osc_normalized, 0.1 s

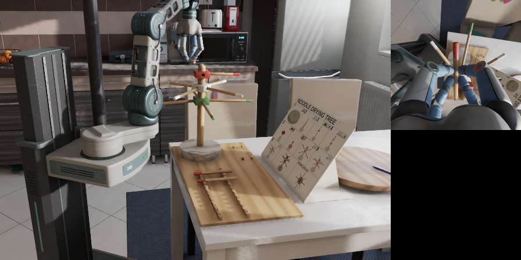R 194 446 1167, 0 -1 -100, 100 -8 0, 17, tips 0 -18 157, 18 0 156, 0 18 157, -18 0 156. Base. Camera 816 -1087 1439, -34 88 -34, 93 36 1

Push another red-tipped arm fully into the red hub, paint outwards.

[0.015, 0.082, -0.068, 0.003, 0.001, -0.056, 0.97, 0.000, 0.000, 0.000, 0.000, 0.000, 0.000, 0.000, 0.000, 0.000, 0.000, 0.000, 0.000, 0.000, 0.000, 0.000]
